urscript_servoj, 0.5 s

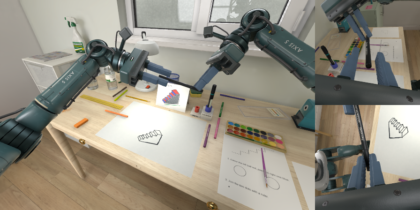R joints 90 37 -64 75 -53 100 -28, 480 -124 256, -28 64 -72, 91 -6 -41, 9. L joints 72 23 -46 80 -58 74 -72, 496 -24 276, -20 -94 -28, -89 29 -35, 30. Torso joints 244. Base. Camera 117 0 440, 82 0 -57, 0 -100 0
servoj([1.5787, 0.6494, -1.1216, 1.3091, -0.9262, 1.7385, -0.4801]) # right
rq_move(234) # right
servoj([1.2480, 0.4008, -0.8061, 1.3892, -1.0041, 1.2842, -1.2544]) # left
rq_move(185) # left
set_torso([0.244])
set_base([0.000, 0.000, 0.0000])

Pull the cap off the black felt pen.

rq_move(255) # right
servoj([1.2368, 0.3363, -0.8469, 1.4069, -1.0540, 1.2080, -1.2314]) # left
